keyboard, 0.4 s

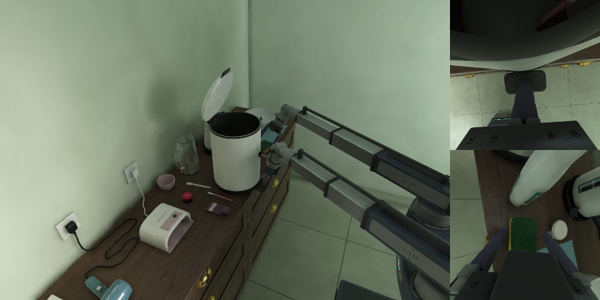R 190 966 1465, -52 85 -8, -69 -36 62, 80. L 147 991 1128, -26 96 14, 47 0 88, 0. Camera 1020, -3 57 82, 100 5 0

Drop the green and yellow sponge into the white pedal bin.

R> a5 f20 w4 i2 l12
